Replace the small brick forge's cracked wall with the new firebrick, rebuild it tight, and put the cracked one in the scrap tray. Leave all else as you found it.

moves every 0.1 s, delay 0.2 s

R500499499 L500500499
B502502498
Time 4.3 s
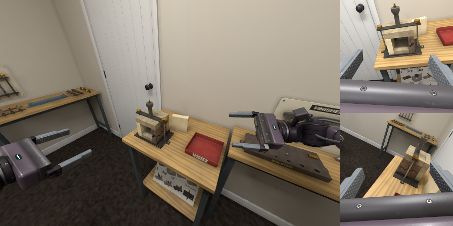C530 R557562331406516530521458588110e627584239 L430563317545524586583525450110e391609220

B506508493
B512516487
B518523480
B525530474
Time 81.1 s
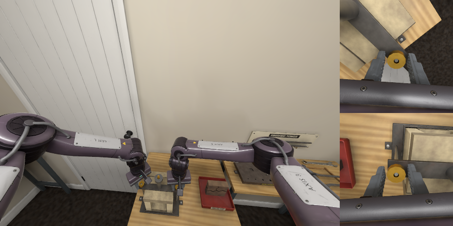C531 R513661328500600500400500493037e579569307 L464661332500600500423500436037e421541295

R500498499500441500500e495487503 L499499499500441501500
R500498499500441500500 L499499499500441501500
R500498500500440500500e493484503 L500499499500440500500
R500499499500440500500 L500499499501440500500
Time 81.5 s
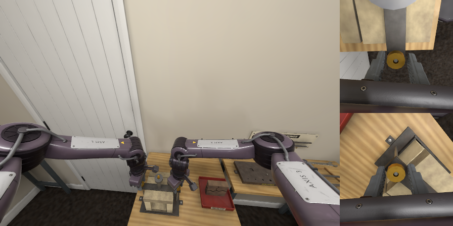C531 R513661328500600500435500424037e578564308 L464660332500600499491499400037e416548294

R500499499501441500500 L500499499501441501500
R501499498501441500500e493484502 L500499498500441501500
R500499498500440500500 L501500499500441500500
R500499499500440500500 L500500499500440500500
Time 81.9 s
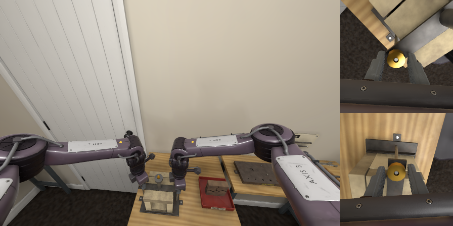C531 R513660328500600500519500402037e576558309 L464660332500600500573500431037e412555293

R500500499501441500500 L499500498500440500500
R500499499501441500500e490483501 L500499499500441501500e499512499
R501499499500441500500 L501499499500441501500
R501499499500441500500 L501499499501440501500e502510500
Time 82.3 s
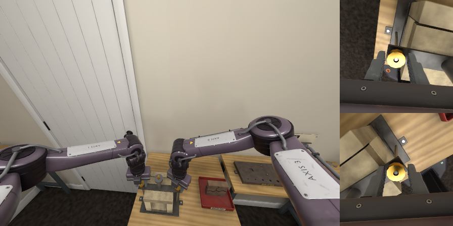C531 R512661328500600500589501454037e573552309 L464661332500600499599500515037e410562291

R501499499501441500500 L500499498500440500500e502503501
R500499499501440500500e492493500 L500499499500441500500
R500499498500440500500e498502501 L500499499500441500500e503501503
R501500499500441500500e499504501 L501500499500441501500e503500502
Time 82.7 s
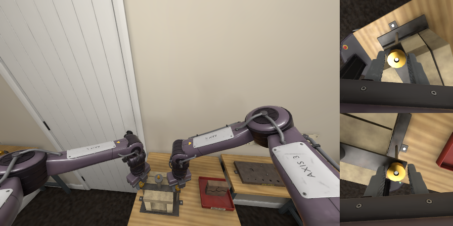C531 R513661328500600500591500541037e568543309 L464660332500600499550501587037e409565291

R501500499500441500500e498501501 L501499499501441501500e502499502
R501499499500441500500e499502501 L501499499501440500500e502502502
R500499499501440500500e500503501 L500499498500440500500e502499502
R500499499501440500500e498501501 L500500498500441500500e502501502
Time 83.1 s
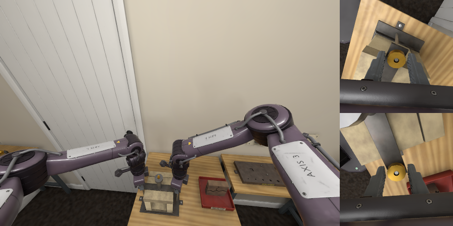C531 R513660328500600500525500597037e568543309 L464660332500600500464500593037e409565291

R500499498500441500500e498501501 L501499499500441500500e502500502
R500499498500441500500 L500499499500440500500
R501500499500445500478 L500499499500445500478e503508501
R500499500501466500500 L500500498500466500500
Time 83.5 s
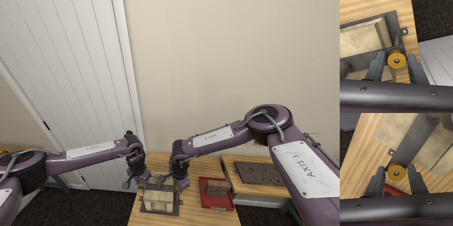C531 R513660328500600500440500580037e568543309 L464660332500600500404500530037e409565291

R500499499500488500500
hold
hold
L501499499500500500500
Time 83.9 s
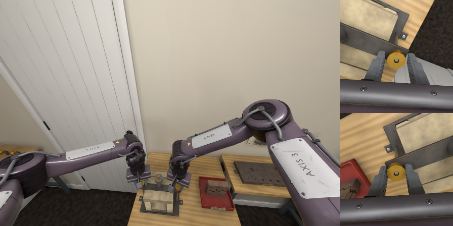C531 R513660328500600500408499538029e565540309 L464660332500600500403500477037e409567290

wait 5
R500500498
hold
hold
R500500497500525500500 L501499499500525500500
R500500497500550500500 L501499499500550500500
R500500497499559500500 L501499499500559500500e506488505
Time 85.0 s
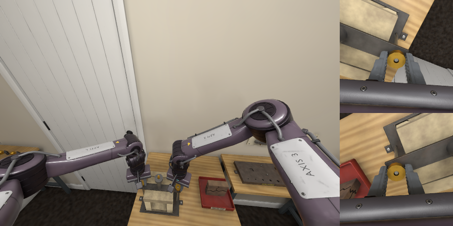C531 R513660328499600500408499538029e565540309 L464660332500600500403500477029e409567290

R500500497499560500500 L501499499500560500500
R500500497500560501500 L501499499500559500500
R500500497500560501500 L501499499500559500500e507485504
R500500497499560501500 L501499499500560499500
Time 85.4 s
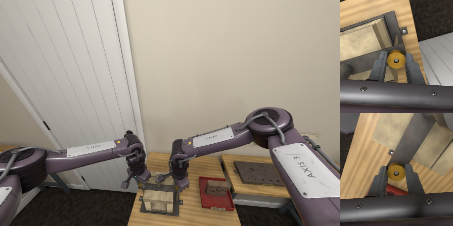C531 R513660328500600501464500593029e570547309 L464660332500600500417500555029e410563291

R500500497499560501500 L501499499500560499500
R500500497500560501500 L501499498500560500500e508487504
R500500497499560500500 L501499498500560500500
R500500497499561500500 L501499498500560500500e510484504
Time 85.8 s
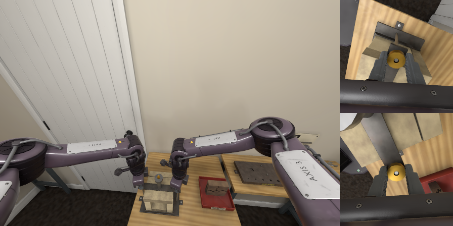C531 R513660328500600501550499586029e575554309 L464660332500600500491500600029e412556292

R500500497500561501500 L501499498499559500500
R500500497500560501500e504514498 L501499498499559500500
R500500497499560501500 L501499498500560500500
R500500497499560501500 L501499498500560500500
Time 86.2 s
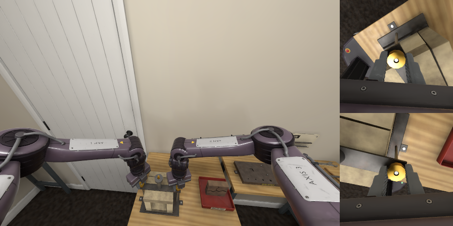C531 R513661328500600501599500514029e577561308 L464660332500600500573500569029e415550293

R500500497500560501500e499504500 L501499498499559500500e506498502
R500500498500560501500 L501499498499559500500e501504501
R500500498499561500500e498501500 L501499498500560499500e502503501
R500500498499560501500e498501501 L501499498500560499500e503502502
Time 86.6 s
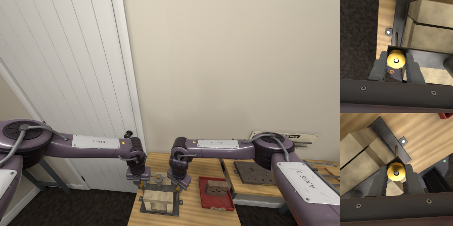C531 R512660328500600501573501431029e578565307 L464660332499600500599501486029e418545294

R500500498500560500500e498500501 L501499498499559499500e501501501
R501500498500560500500e498501501 L500499498499559499500e502501501
R501500497499560500500e498500501 L500499498499560499500e501502501
R501500497499559500500e498501500 L500499498500560500500e502503501
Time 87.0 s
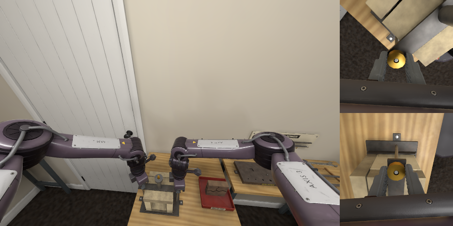C531 R512661328500600501491501400028e578565307 L464660332499600500551500414029e418545294

R501500497499559500500 L500499498500559500500e505500502
R501500497499559500500 L500499498499559500500
R501500496500556501510 L500499498499556500510
R500500496500535501509 L500499499500535500508
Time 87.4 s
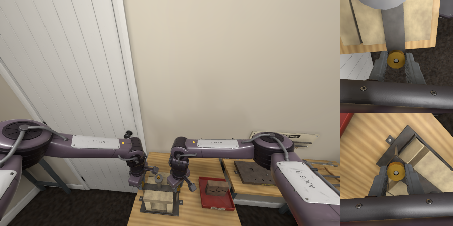C531 R513661328500600501416500445028e579566307 L464660332500600500464500407029e418545294

R500499496499512500500 L500499499500512500500
hold
hold
hold
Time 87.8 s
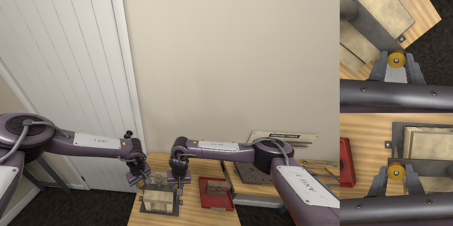C531 R512661328500600501400500496036e579570306 L464661332500600500421500438029e421541294

hold
hold
R500500499500496500500e499496501 L500499498500496500500
R500500499500475500500e498492502 L500500498500475500500
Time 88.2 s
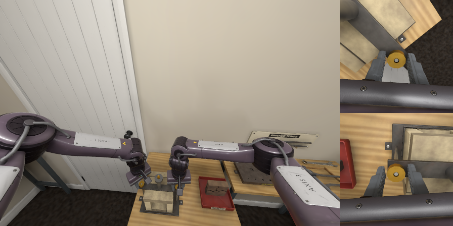C531 R512661328500600500400500495037e579570306 L464661333500600500421500438037e421541295

R500499499500453500500 L500500498500453500500
R500499499500443500500 L499500499500443500500
R500499499501441500500e496485503 L499499499500441501500
R500499499501440500500 L500499499500440501500
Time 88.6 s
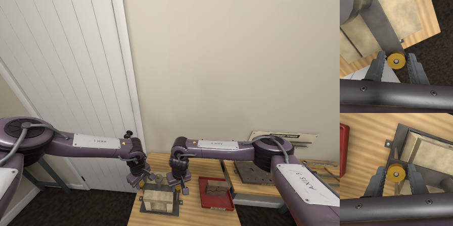C531 R512661328500600500408500460037e579567307 L464660332500600500449500414037e419544294

R500499499500440500500 L501499499500440500500
R500499498500441500500 L500500498500441500500
R500499499501441500500e491485504 L500500499501441501500
R500499499501440500500 L500499499501441501500
